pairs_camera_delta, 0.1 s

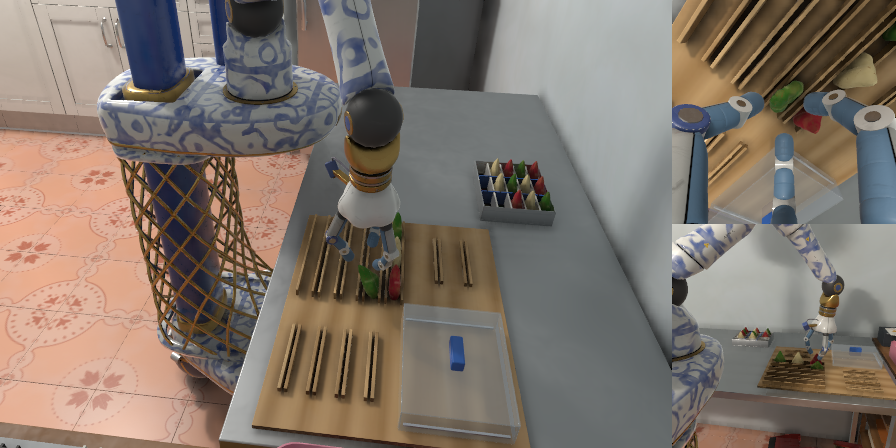R 49 45 843, 1 72 70, 99 -10 9, 39, tips 0 -28 147, 24 14 147, -24 14 146. Base. Camera 629, 2 -80 -60

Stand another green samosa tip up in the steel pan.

position x=+0 y=+5 z=+5 grip=-1 thumb thumb_x=+0 thumb_y=-1 thumb_z=+1 index index_x=+0 index_y=+0 index_z=+0 middle middle_x=+0 middle_y=+0 middle_z=+0 | base forward=+0 left=+0 turn_left=+0.0
